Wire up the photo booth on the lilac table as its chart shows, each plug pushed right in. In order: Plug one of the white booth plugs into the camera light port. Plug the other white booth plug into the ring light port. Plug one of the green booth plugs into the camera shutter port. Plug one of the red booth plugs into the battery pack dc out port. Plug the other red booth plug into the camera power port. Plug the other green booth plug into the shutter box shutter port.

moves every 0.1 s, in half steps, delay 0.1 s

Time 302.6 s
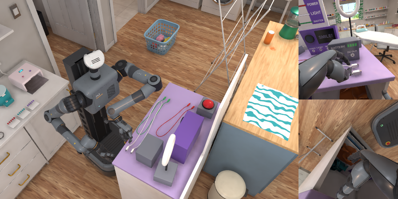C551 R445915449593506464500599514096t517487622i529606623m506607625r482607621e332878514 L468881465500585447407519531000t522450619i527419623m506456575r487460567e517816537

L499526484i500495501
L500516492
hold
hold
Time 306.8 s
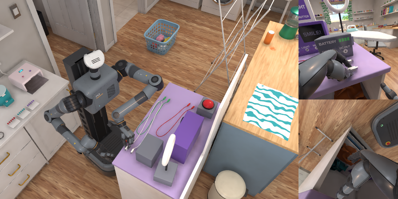C551 R445915449593505464500599514096t517487622i529606623m506607625r482607621e332878514 L469890461491585448413519546000t522455623i525433626m506456575r487460567e519818540

Lt508484487
Lt508479484
Lt506473480
Lt501475484
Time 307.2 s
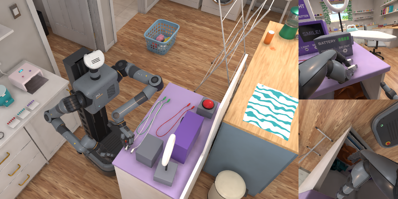C551 R445915449593505464500599514096t517487622i529606623m506607625r482607621e332878514 L469891460491585448413519546000t529452617i525433626m506456575r487460567e519818540

Lt495482493
hold
hold
hold
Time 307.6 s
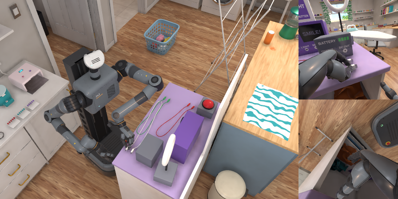C551 R445915449593505464500599514096t517487622i529606623m506607625r482607621e332878514 L469891461491585448413519546000t529445616i526427627m506456575r487460567e519818539

hold
hold
Rm500499500
Rm500485500r501492501
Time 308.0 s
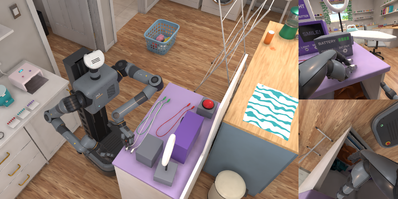C551 R445915449593505464500599514096t517487622i529606623m506607625r482607621e332878514 L469891461491585448413519546000t527445616i526427627m506456575r487460567e519818539

Rm500453486r503463497
Ri500499500m500444466r505438472
Rm500456454r504445451
Rm500480464r502470454
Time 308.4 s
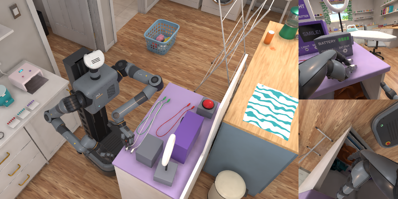C551 R445915449593505464500599514076t517487622i529605624m506555603r486556608e332878514 L469891461491585448413519546000t527445616i526427627m506456575r487460567e519818540

hold
Rm500499494r500499492
Rm500500498r500500495
R496492498499492501500t500505502i499490502r500501495 L500492500
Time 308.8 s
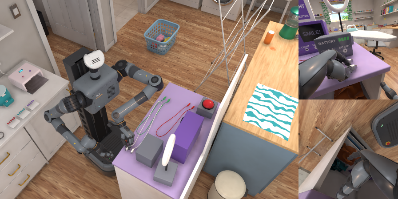C551 R445915449593505464500599514071t517487622i529605624m506544576r487539571e332878514 L469891461491585448413519546000t527445616i526427627m506456575r487460567e519818540

R487478493497478506500t500511502i498484500 L500476500
R485466490494468508500i499485498 L500460500
R486460488493464507500t500511500i499488492 L501450501499498501500
R488456490491462505500t500510496i499489486 L508448509498492507500
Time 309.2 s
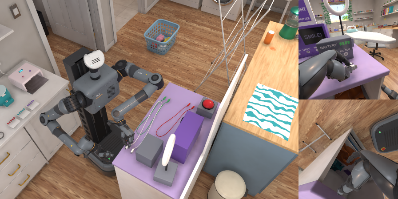C551 R443910448598509481493599510053t517497624i527588623m506544575r487540566e327875506 L469885461491585448413519546000t527445616i526427627m506456575r487460567e519815541

R489454491489464505500t500510491i499489487 L519448515498484516500
R492452494487466504500t500512485i499490492 L528452521498480521500
R493452496487466504500t500511487i499490497 L530458523498480521500
R494450497486466502500t500511492i499495500 L532462525497478520500
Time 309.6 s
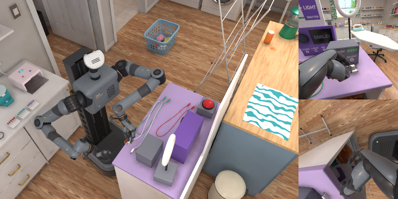C551 R441900447599512507488599499031t517512613i526575609m506544575r487540566e323869494 L473873464487583445406508534000t527445616i526427627m506456575r487460567e523811548

R496448496484466501500t500510497i500495500 L532466525497478520500
R500448497482466501500t500505498i499493498m500500499 L532470525498478521500
R503448497480468499500t500500499i500498500 L532472525498476521500
R510450496479470498500t500501500 L535474525497476520500
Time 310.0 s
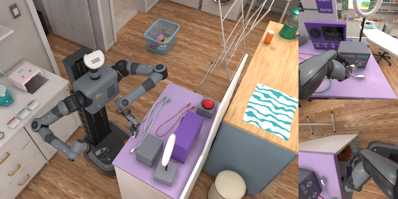C551 R440890447595516528488598486018t517522608i526568609m506544575r487540566e323865484 L479867469485580442402496520000t527445616i526427627m506456575r487460567e527809558

R517452495477472497500t500502501e515500458 L535476525497478520500
R524452491476472495500t501505499i500495498m500500499r500500499 L536480524497478520500
R530454488475474494500t500502500i500501500m500500501r500500501 L538482525497478520500
R536458485473476492500m500500501r500500501 L538484522497478520500
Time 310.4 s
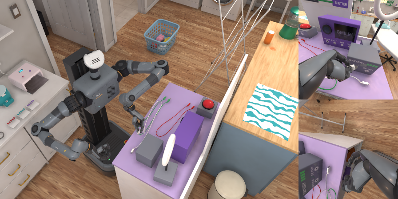C551 R444878446586521547497593465014t518524607i526565608m506544574r487540566e326864474 L488861475484575436402479501000t527445616i526427627m506456575r487460567e530809568

R539460486472476491500r500500501 L539486521497478520500
R540460484471478492500 L540490520497476520500
R544462483471478492500 L539494518497476520500
R547464483471478492500 L541498517497478520500
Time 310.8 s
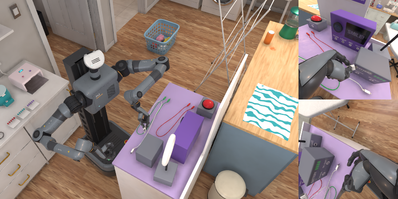C551 R451871443579526556509585448016t517524608i526568609m506544575r487540567e332862462 L495858479484571432407466486000t527445616i526427627m506456575r487460567e531810578

R549464482471480492500 L543500514497478520500
R549466482471482492500 L545504513498478521500
R550466483471482492500 L544510511498478521500
R551466484471482492500 L542512510497478520500
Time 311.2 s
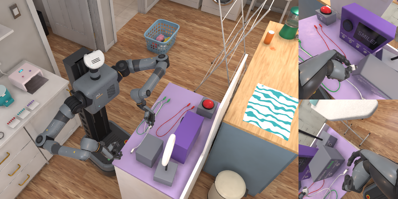C551 R463862439570536562525568432016t517524608i526569609m506544575r487540567e341859450 L506858482486567427419450470000t527445616i526427627m506456575r487460567e531812586

R551468484469482491500 L544514508495480521500
R554470485468482492500 L545518507495478521500
R556472486469482493500 L544522505495478521500
R557474487469484493500e555494468 L544524505495480521500
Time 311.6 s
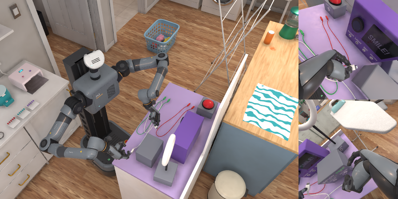C551 R475856436563547562540549422016t517524608i526569609m506544575r487540567e352855441 L516862484488562422434437460000t527445616i526427627m506456575r487460567e531815592

R558476489468484492500 L544524505495480521500
R563478490468484495500 L547524506495478521500
R564482492466484496500 L547526503495478521500
R564486492466484496500 L547528503495478521500
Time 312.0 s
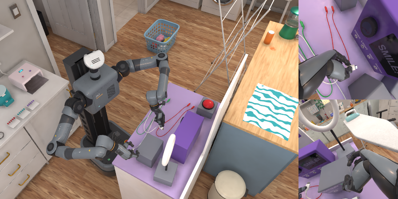C551 R488851433557559557552527419016t517524608i526569609m506544575r487540567e365853434 L526867485492557418452426453000t527445616i526427627m506456575r487460567e530818597

R565488493468484498500 L547530500495478521500
R567490495468484498500 L548530498494480520500
R569490498466486499500 L550530497495480518500
R565492499467486501500 L547528494495482515500
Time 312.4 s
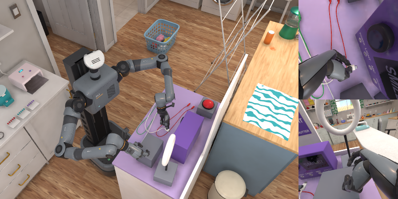C551 R501850432552570549562509422016t517524608i526569609m506544575r487540567e379851430 L535873485496553416470419450000t527445616i526427627m506456575r487460567e530823599

R559492499470488501500 L541524491495486513500e502510490
R541496500479492501500e544496500 L529516492497492508500
R517498500
R503500500499500499500 L500500500
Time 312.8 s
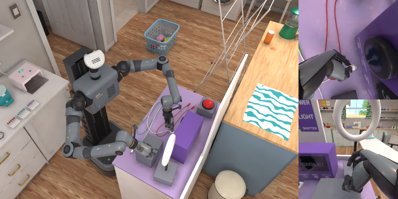C551 R513848431547580537569493428016t517524608i526569609m506544575r487540567e392848428 L544878483500551414484415450000t527445616i526427627m506456575r487460567e531825597

hold
R499500501
hold
hold
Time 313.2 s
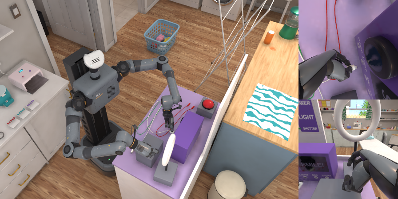C551 R514848431548580537569492428016t517524608i526569609m506544575r487540567e392848429 L544878483500551414484415450000t527445616i526427627m506456575r487460567e531825597

Lt501504503
Lt502507504
Lt502507504
Lt502502501
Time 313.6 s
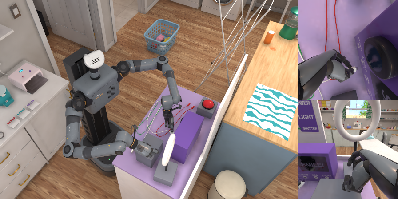C551 R514848431548580537569492428016t517524608i526569609m506544575r487540567e392848429 L544878483500551414484415450000t528456622i525434626m506456575r487460567e531825597

Lt500491497
Lt497486496i499510497
Lt499488497
hold
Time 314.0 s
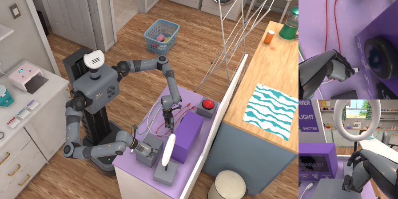C551 R514848431548580537569492428016t517524608i526569609m506544575r487540567e392848429 L544878483500551414484415450000t528456622i524444623m506456575r487460567e531825597

Lt500492497
hold
hold
Lt492540504i504461502
Lt490555501i505452500
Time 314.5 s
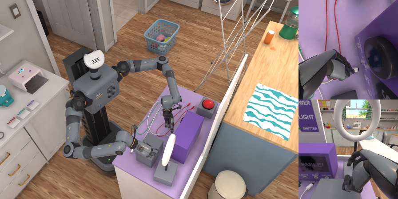C551 R514848431548580537569492428016t517524608i526569609m506544575r487540567e392848429 L544878483500551414484415450000t528454622i524443624m506456575r487460567e531825597

Lt491546501i503463500
Lt495530495i502482496
Lt497514496
hold
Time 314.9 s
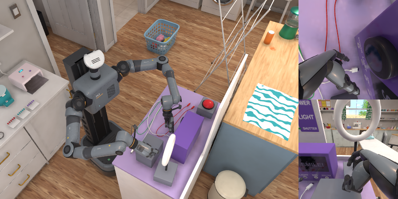C551 R514848431548580537569492428016t517524608i526569609m506544575r487540567e392848429 L544878483500551414484415450063t518506624i529398625m506456575r487460567e531825597

hold
Li500499500
Lt500501500
hold
hold
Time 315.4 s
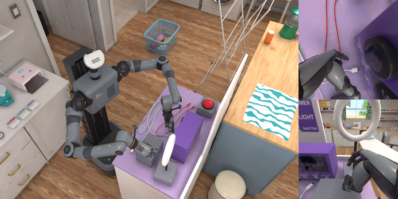C551 R514848431548580537569492428016t517524608i526569609m506544575r487540567e392848429 L544878483500551414484415450071t517513622i529394624m506456575r487460567e531825597

hold
R497502494 L489492494512504492500t500495502i499505502
R495502491503498500500 L478484488522506485500t500489502i499511501
R492504488506498500500 L472482485527508482500t500489502i499511501
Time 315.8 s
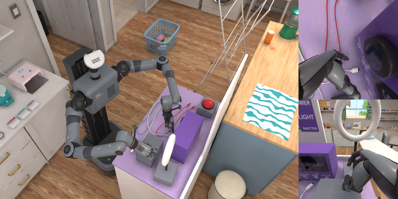C551 R514849431548580537569492428016t517524608i526569609m506544575r487540567e392848429 L544878483500553415481417448070t517512622i529395624m506456575r487460567e531825595

R490504487506498500500 L472486485529508481500t500490500i499511498
R493502487506498500500 L476486487526508481500t500491497i499511492
R495502489506498500500 L479486490525508479500t500490491i499512487
R492502488506498500500 L482486492523508478500t500488485i499512486
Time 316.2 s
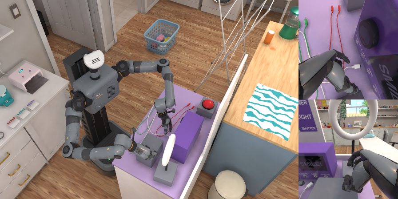C551 R512849428547578541570495429016t517524608i526569609m506544575r487540567e391849429 L538875480503569428467432434048t517498623i527412623m506456575r487460567e532821584

R490502487506498500500 L482488492523508478500t500489487i499510491
R491504484506496500500 L483490494523510478500t500489491i500504496
R489504483508496500500 L485492495523510478500t500496497i500503499
R489504483510498502500 L489496497522508477500t500497499i500503500
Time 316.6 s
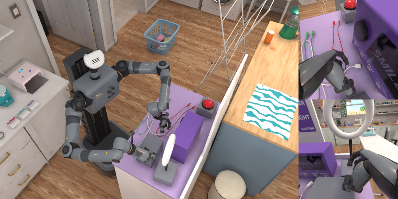C551 R510850425546576545572498430016t517524608i526569609m506544575r487540567e389850429 L535872479511580441452452427027t517484609i527425609m506456575r487460567e532816573

R489502483510498502500 L493498498522508477500i500502500
R491502484508498500500 L497502497522510477500t501492498i500508497m500500498r500500498
R491502484508498500500 L503506497522510477500t500498500i500501500m500500499r500500501
R492502486508498500500 L511516495522508477500t500494499i499506498m500500498r500500499
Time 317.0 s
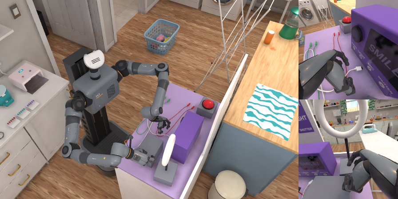C551 R508850422545573551573504431016t517524608i526569609m506544575r487540567e389851429 L533872479522586454440474424021t517480607i526429608m506456575r487460566e529813564

R493502487507498502500 L520524492520508478500t499502501i500497502m500500501r500500501
R493502487507498502500 L526530492517504484500
R493500490506500500500 L527530494513500488500
R496500496503500500500 L517520495t500501500
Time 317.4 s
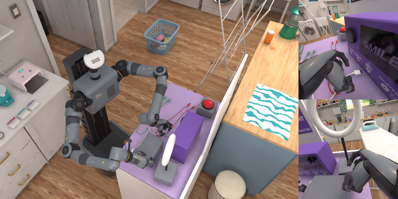C551 R506851419543571556574508433016t517524608i526569609m506544575r487540567e389852430 L537876478532588464434494425017t517477607i526431608m506456574r487460566e527813556

R499500499
L500498503500500500500
hold
L500502500
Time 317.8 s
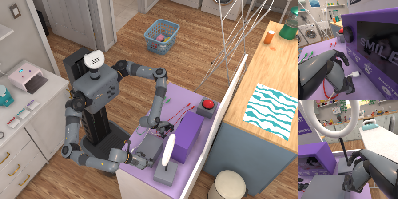C551 R505851418543570557574509433016t517524608i526569609m506544575r487540567e389852430 L540880477536588469434500425020t517479608i526429609m506456575r487460567e526814554

L511512497500504500500
L523520498500508500500
L526524498500508500500
L524526499500508500500
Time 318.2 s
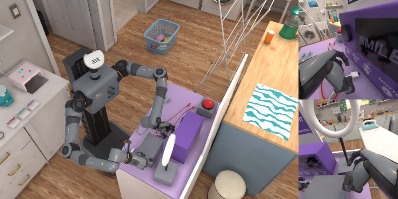C551 R505851418543570557574509433016t517524608i526569609m506544575r487540567e389852430 L543882477535588468432500427020t517479608i526429609m506456575r487460567e527815555

L518526499
L514524498
L507516499
hold
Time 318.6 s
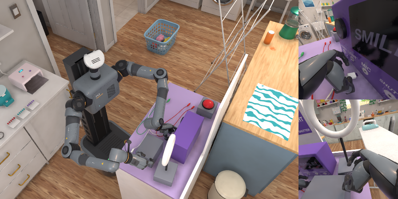C551 R505851418543570557574509433016t517524608i526569609m506544575r487540567e389852430 L547888477533588467429500429020t517479608i526429609m506456575r487460567e527818556

hold
hold
L500502500500498500500
L500506497499494499500
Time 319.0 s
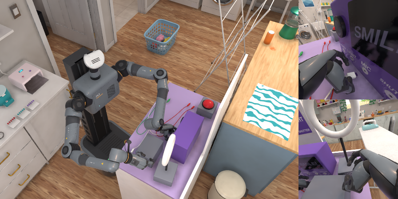C551 R505851418543570557574509433016t517524608i526569609m506544575r487540567e389852430 L547889477533588467429500429020t517479608i526429609m506456575r487460567e527818556

L500508494
L500510497500498500500
L500510500
L500510500
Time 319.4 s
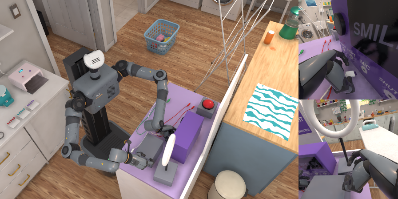C551 R505851418543570557574509433016t517524608i526569609m506544575r487540567e389852430 L547891476535588467431500427020t517479608i526429609m506456575r487460567e527819554

L500510500
L500510500
L500510500
L500510500
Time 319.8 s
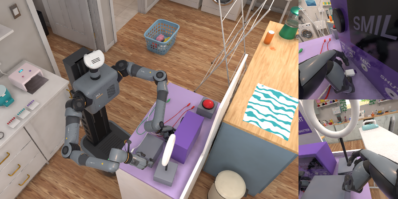C551 R505851418543570557574509433016t517524608i526569609m506544575r487540567e389852430 L547893476535588467431500428020t517479608i526429609m506456575r487460567e527820553

L500512500
L500512500
L500500500
L503498500
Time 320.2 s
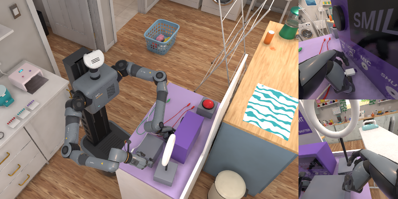C551 R505851418543570557574509433016t517524608i526569609m506544575r487540567e389852430 L547894476535588467431500427019t518478607i526429609m506456575r487460567e527821553

Lt499501501
hold
hold
hold
